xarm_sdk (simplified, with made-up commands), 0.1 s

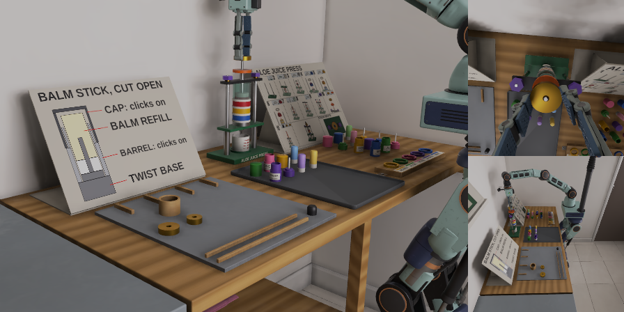R 656 200 328, 0 0 -100, 34 -94 0, 51. Base. Camera -426 1430 441, 65 -72 -26, -74 -67 1
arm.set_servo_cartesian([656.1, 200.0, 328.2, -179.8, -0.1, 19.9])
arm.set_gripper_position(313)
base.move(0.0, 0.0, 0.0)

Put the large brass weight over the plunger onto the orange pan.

arm.set_servo_cartesian([656.1, 200.1, 307.7, -179.6, -0.1, 19.9])
arm.set_gripper_position(278)
base.move(0.1, 0.1, 0.0)
